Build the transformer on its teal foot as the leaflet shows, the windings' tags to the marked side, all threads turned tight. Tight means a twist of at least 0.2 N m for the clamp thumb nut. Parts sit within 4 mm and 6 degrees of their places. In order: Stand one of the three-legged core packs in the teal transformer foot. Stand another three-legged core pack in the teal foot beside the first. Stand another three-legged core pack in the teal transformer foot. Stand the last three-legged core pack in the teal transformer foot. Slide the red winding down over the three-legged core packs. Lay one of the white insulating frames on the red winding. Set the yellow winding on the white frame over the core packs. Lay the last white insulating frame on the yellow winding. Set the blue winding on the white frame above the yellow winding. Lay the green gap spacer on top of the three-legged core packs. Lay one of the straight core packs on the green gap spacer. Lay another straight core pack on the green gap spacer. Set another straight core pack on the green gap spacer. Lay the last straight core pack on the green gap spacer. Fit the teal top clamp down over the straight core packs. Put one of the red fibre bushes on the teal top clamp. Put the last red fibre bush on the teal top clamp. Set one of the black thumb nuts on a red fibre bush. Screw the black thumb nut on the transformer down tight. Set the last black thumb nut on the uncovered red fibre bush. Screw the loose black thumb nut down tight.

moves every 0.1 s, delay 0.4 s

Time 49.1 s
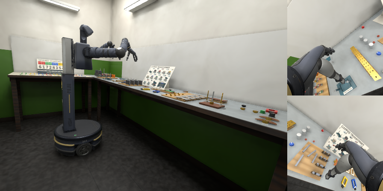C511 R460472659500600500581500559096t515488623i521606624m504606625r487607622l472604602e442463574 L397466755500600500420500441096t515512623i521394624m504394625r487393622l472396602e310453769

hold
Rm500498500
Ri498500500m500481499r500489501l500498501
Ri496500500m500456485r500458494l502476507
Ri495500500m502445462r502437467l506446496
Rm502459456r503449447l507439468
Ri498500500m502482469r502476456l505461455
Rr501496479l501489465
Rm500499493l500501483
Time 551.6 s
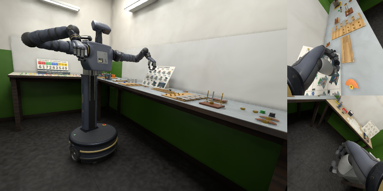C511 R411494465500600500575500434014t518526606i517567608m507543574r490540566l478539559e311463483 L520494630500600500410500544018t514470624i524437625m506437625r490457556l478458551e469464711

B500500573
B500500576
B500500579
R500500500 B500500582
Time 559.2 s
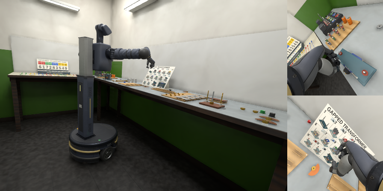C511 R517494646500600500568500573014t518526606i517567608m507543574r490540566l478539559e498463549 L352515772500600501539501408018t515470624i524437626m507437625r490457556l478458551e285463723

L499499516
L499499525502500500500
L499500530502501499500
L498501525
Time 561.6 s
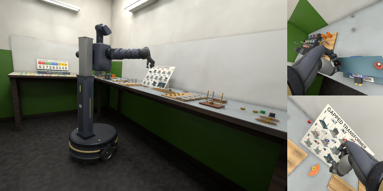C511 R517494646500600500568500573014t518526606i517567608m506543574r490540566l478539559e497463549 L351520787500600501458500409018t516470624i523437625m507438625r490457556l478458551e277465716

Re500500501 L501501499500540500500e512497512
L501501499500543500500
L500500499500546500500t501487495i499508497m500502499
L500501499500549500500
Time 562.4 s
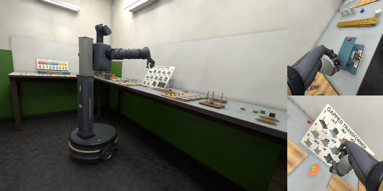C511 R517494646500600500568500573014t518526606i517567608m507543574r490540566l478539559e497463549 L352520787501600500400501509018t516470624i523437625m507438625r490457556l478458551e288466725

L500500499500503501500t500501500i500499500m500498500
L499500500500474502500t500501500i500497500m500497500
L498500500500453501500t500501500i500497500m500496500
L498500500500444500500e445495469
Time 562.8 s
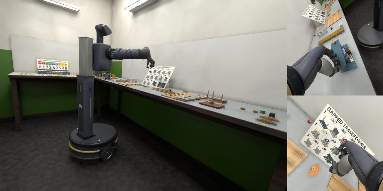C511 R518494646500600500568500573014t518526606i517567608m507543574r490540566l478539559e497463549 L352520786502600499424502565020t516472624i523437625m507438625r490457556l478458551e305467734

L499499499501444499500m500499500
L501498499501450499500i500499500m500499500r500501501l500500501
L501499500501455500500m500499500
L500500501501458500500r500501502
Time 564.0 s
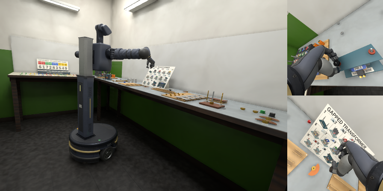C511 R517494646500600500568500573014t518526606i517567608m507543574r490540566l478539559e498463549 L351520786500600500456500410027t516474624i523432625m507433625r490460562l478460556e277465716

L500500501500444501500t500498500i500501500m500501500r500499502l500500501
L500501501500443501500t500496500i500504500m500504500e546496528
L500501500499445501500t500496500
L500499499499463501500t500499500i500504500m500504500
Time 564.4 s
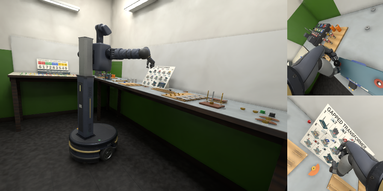C511 R517494646500600500568500573014t518526606i517567608m507543574r490540566l478539559e498463549 L351520786500600501527501404028t515475624i523432625m507432625r490461565l479461559e286464724

L500500499499486501500t501501500i500504500m500504500
L499500500499515500500t501498500i500501500m499500500
L499500500499539500500t501492498i500501499m499501499r500500498l500500499
L500500499500552500500t501487497i499504498m500504498r500500497l501500497
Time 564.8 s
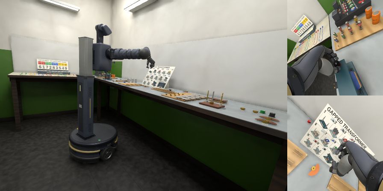C511 R518494646500600500568500573014t518526606i517567608m507543574r490540566l478539559e497463549 L352520787499600501584501445022t514472624i523436625m507435625r490460566l479461560e303463733

L500500499500556500500t500486496i499505498m500505498
L499500500500557499500i499505499m500506498r500500497l501499497
L499500500500556499500r500500497l501500497
L499500500500551499500
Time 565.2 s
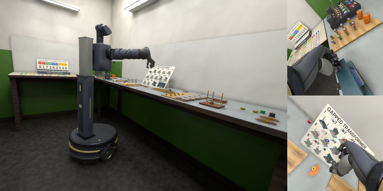C511 R517494646500600500568500573014t518526606i517567608m507543574r490540566l478539559e498463549 L352520787499600500552501414019t516471624i523438625m506437624r490460565l479461558e293464728

L499500500500545499500t498488497r500500497l500500498
L499500500500541499500
L499500501500539499500r499500497l500500498
L499500501500539499500
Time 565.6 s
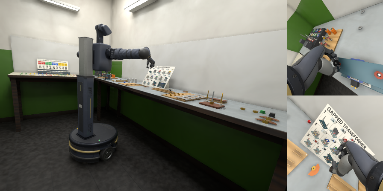C511 R517494646500600500568500573014t518526606i517567608m507543574r490540566l478539559e498463549 L352520786500600500475500403018t517470624i523438625m506437625r491460561l480461555e278465717

L499500501500539500500r500499498l500499498e507497507
L500500501500540500500
L500500501500541499500
Re500501500 L500500501499544499500t498489497r499499499l500499499e525501521
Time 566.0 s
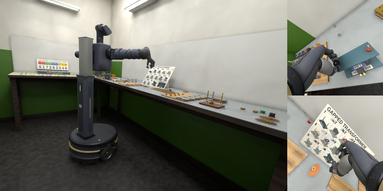C511 R517494646500600500568500573014t518526606i517567608m507543574r490540566l478539559e498463549 L352520786500600500425500434018t516470624i523438625m506437625r490460558l479461553e276465715

L500500501499550500500
L500500501499555500500
L501500500499556499500t497489496r500498499e554502532
L501500500499546499500t498494498i500503499m500504499r500499500
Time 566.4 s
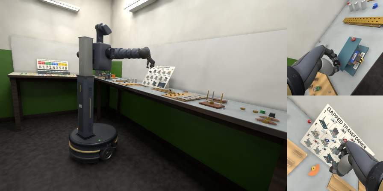C511 R517494646500600500568500573014t518526606i517567608m507543574r490540566l478539559e497463549 L351520786501600500401501489018t516470624i523438625m506437625r490459557l479459551e283465722

L501499500500526500500t500499500i500501500m500501500r500501500
Lt500501500i500498500m500498500
Lt500502500i500497500m500497500r500501500
Lt499502500i500496500m500496500
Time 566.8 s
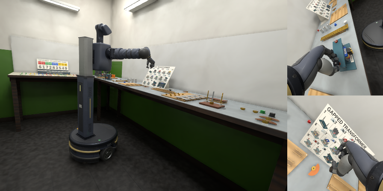C511 R517494646500600500568500573014t518526606i517567608m506543574r490540566l478539559e497463549 L351520786501600499423502563018t516470624i523438625m506437625r490458556l478459551e303466733

Lm500498500
Lt500501500
L500500500500490500500
L500500500500467501500
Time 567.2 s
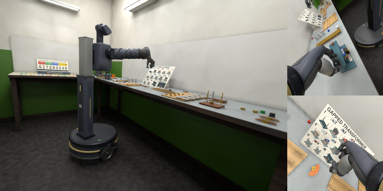C511 R517494646500600500568500573014t518526606i517567608m507543574r490540566l478539559e497463549 L351520786501600500425501566023t516473624i523435625m506434625r490459556l478459551e306466734

L499500500500450500500
Re500501500 L499499499500444499500e448495469
L500499499500446499500t499500500r500500503l500500502
L501499500500452499500i500499500m500499500r500501503l500501503
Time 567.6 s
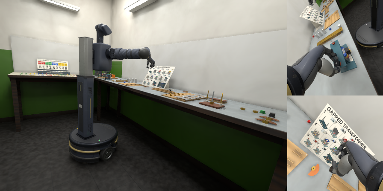C511 R518494646500600500568500573014t518526606i517567608m507543574r490540566l478539559e497463549 L352521787500600500413500549026t516474624i523433625m506433625r490459556l478459551e299466732

L501499500501456499500r500501507l501502506
L500500500501459500500l500501503
L500500499500462500500
L500499500500463499500r500500502l500500502
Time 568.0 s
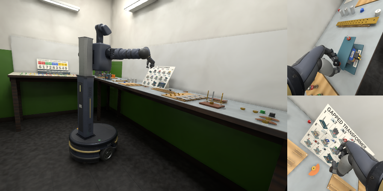C511 R517494646500600500568500573014t518526606i517567608m507543574r490540566l478539559e497463549 L352520787500600500406500466026t516474624i523433625m506433625r490460559l478459553e281465720

L500500500500461500500r500500502
L500500501500460500500r500500502
L500499501501459500500l500500502
Re500500501 L500500501500454500500e518496517
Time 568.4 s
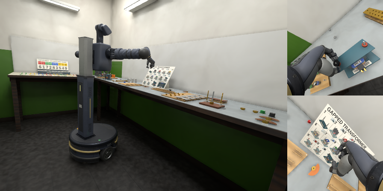C511 R517494646500600500568500573014t518526606i517567608m507543574r490540566l478539559e498463549 L352520786500600501433501426027t516474624i523433625m506432625r490460564l478460556e276465715

L500500501500448500500l501500501
L500499501500444501500
L500500500500443501500t500497500i500502500m500503500e543497530
L500500500500443501500t500495500i500504500m500504500
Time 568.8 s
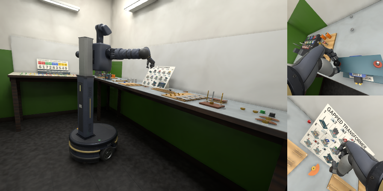C511 R517494646500600500568500573014t518526606i517567608m507543574r490540566l478539559e498463549 L352521786500600500489500401027t515474624i523433625m506432625r490460566l478461559e280464719

L500500500500446501500m500504500e545499524
L500501500499465501500t500500499i500504500m500504500
L500501500499489501500t500499499i500502500m500502500
L499501499499518500500t500494499m500502499
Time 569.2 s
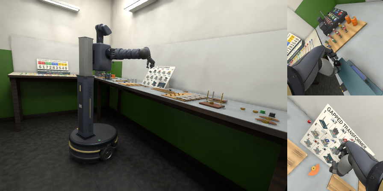C511 R517494646500600500568500573014t518526606i517567608m507543574r490540566l478539559e498463549 L352520786500600501572501431023t515473625i524435625m506435625r490460566l479460559e296463730

L499500499499541500500t501488498i499503499m500503499r500500497l500500498
L499500499500552500500t501485496i499505498m500506497
L499500500500556500500r500500497l501500497
L499500500500557500500t499486496i499506498m500507497r500500497
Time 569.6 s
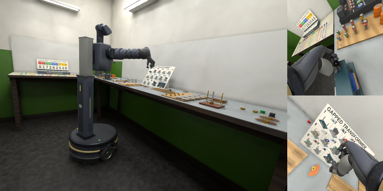C511 R517494646500600500568500573014t518526606i517567608m507543574r490540566l478539559e497463549 L352520787499600501573501432019t516471624i524437625m506436625r490460566l479460559e301463733

L499500500500556499500r500500497l501500498
L499499501500550499500r500500497l500500498
L499500501500544499500r500500497l500500498
L500500501500541499500
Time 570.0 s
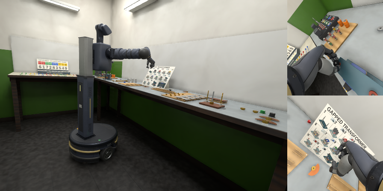C511 R517494646500600500568500573014t518526606i517567608m506543574r490540566l478539559e497463549 L352521786499600501511501401018t516469624i523437625m506437625r490460562l479460556e284464722

L500500501500539499500r500499498l500499498
L499500501500538499500
L500500501500538500500
Re500501500 L500500501500539500500t498487496r500499499l500499499e512497512
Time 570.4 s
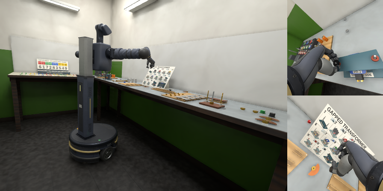C511 R517494646500600500568500573014t518526606i517567608m507543574r490540566l478539559e497463549 L352521786500600500440500420017t516469624i523438625m506437625r490460559l479460553e276465715

L500499501500541499500
L500499501500545499500
L500500500500550500500r499499499
L501500500500554500500
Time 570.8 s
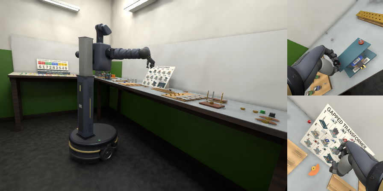C511 R517494646500600500568500573014t518526606i517567608m506543574r490540566l478539559e497463549 L352521786500600500409500458017t516469624i523438625m506437625r490459558l479459552e279465718

Re500500501 L501500500500556500500e555501532
L501499500499547500500t499493498i500503499m500504499
L502499500499526500500t500499500i500501500m500501500
L501500499499498500500t500501500i500498500m500499500r501500500
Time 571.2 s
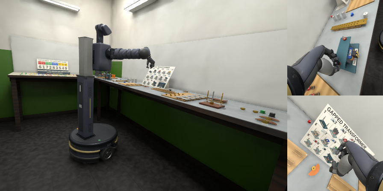C511 R517494646500600500568500573014t518526606i517567608m506543574r490540566l478539559e497463549 L351521786501600500407501537018t516470624i523438625m506437625r490458557l478458552e292466728

L500500499500469501500t499502500i500497500m500497500
L499500500500450501500i500496500m500496500
L499500500500444500500i500498500e448496469
L500499499500446500500m500499500
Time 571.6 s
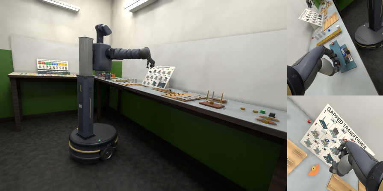C511 R517494646500600500568500573014t518526606i517567608m507543574r490540566l478539559e498463549 L352521786501600499417502556021t516472625i523437625m507436625r490458557l478458551e304466734

L501499499500452500500t500501500r499501502l500501501
L500500500500456500500i500499500r500502503l500502504
L500500500501459500500m500499500r500501506l500501503
L500500500501461499500i500498500r500500504
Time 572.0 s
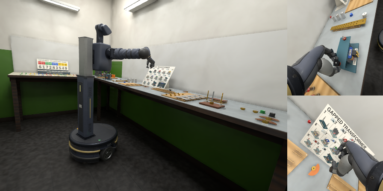C511 R517493646500600500568500573014t518526606i517567608m507543574r490540566l478539559e497463549 L351521786500600500400500491025t516473624i523434625m507433625r491458557l478458551e284465722

L500500500500463499500r500500503l501502503
L500500500500462500500r500500502l501502503
L501500500500460500500r500500502l501501503
L501500501500459500500r500500502
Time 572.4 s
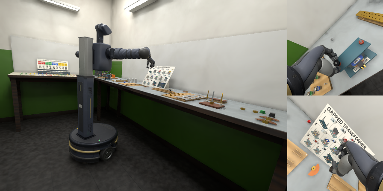C511 R517494646500600500568500573014t518526606i517567608m507543574r490540566l478539559e497463549 L352521786501600501429501430027t515474624i523433625m507432625r490460562l478460555e276464715

Re500501500 L500500501500454500500r500500502l500500501e518496517
L500499501500448500500l500500501
L500498501501444501500
L500500500500443501500t500497500i500501501m500503501l500499501e542494529
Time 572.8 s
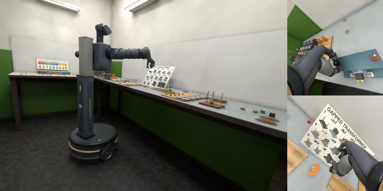C511 R517494646500600500568500573014t518526606i517567608m506543574r490540566l478539559e497463549 L352521786500600500471500404027t515474624i523432625m507432625r491460564l479462558e278465717

L500501500500443501500t500495500i500503501m500504501
L499500500500446501500i500504500m500505500
L500500500499465501500t500500499i500506500m500505500
L500500500499489500500t500497499i500502499m500502499
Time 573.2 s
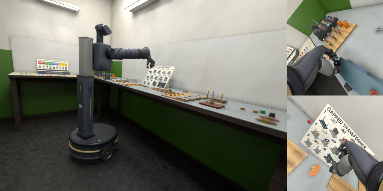C511 R517494646500600500568500573014t518526606i517567608m507543574r490540566l478539559e497463549 L352521786500600501548501412026t516473624i523432625m507432625r491460566l479461559e291463727

L499500500499518500500t501491498i500503499m499504498r499500499l500500499
L499500499499541500500t501485497i499504498m499506497r500500497l500500497
L499500499500552500500t501485496i499505498m500507497l501500497e458498476
L499500500500556500500t499486496i499506499r500500497
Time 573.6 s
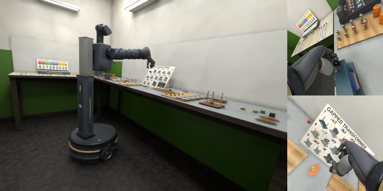C511 R517494647500600500568500573014t518526606i517567608m507543574r490540566l478539559e498463549 L352521787499600501583501444021t515472624i523437625m507436626r491460566l479461559e303463734

L499500500500557500500r500500497l501499498
L499500500500556500500l500500498
L499500500500550499500r500500497l500500498
L500500500500544499500t498487496r500500497l500500498
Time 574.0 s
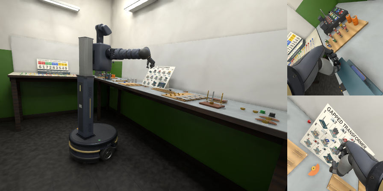C511 R517494646500600500568500573014t518526606i517567608m507543574r490540566l478539559e498464549 L352521786499600501531501405018t517470624i523437625m506437625r490460563l479461557e288463725

L500500500500541499500
L500500500500539499500m499508497r500499498l500499498
L499500501500538499500t499489496i500504498m499507497l500499498
L500500501500538500500t500487496i500505498m499508497
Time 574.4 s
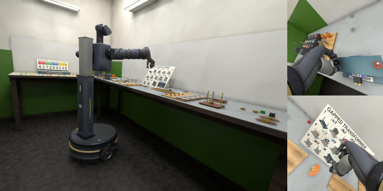C511 R517494646500600500568500573014t518526606i517567608m507543574r490540566l478539559e498463549 L352521786500600501452500412018t515469624i523438625m507436625r491460559l479460554e277464716

L500500501500539500500m500508497r499499499l500499499
L500499500500541500500e517498517
L500500500500545500500r499499499
L500500500500551500500t499489497i499503499m500506498r500499499
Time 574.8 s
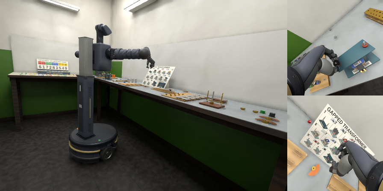C511 R517494646500600500568500573014t518526606i517567608m507543574r490540566l478539559e498464549 L352521786500600500413500451018t515470624i524438625m506437625r491459557l479459552e277465716

L500499500500555499500t498490497e545501532
L501500500500556500500t499489497r500499499
L501499500500546500500t499494499i500502500m500504499
L501499499499525500500t500499500i500501500m500501500r500501500
